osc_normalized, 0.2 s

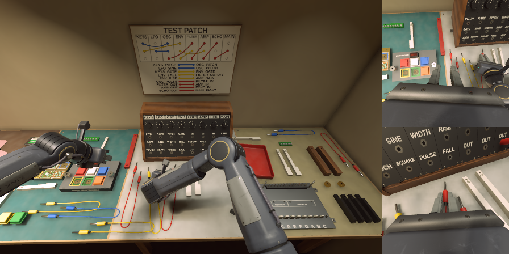R 536 92 15, 76 -22 -61, -27 -96 0, 12. L 467 331 216, 52 -9 -85, -16 -99 1, 24. Base. Head 0 42. Camera 56 2 746, 74 0 -67, 0 -100 0

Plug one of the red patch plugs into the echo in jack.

[-0.009, 0.003, 0.154, -0.001, 0.001, 0.014, 1.00, 0.000, 0.000, 0.000, 0.000, 0.000, 0.000, 0.56, 0.000, 0.000, 0.000, 0.000, 0.000]
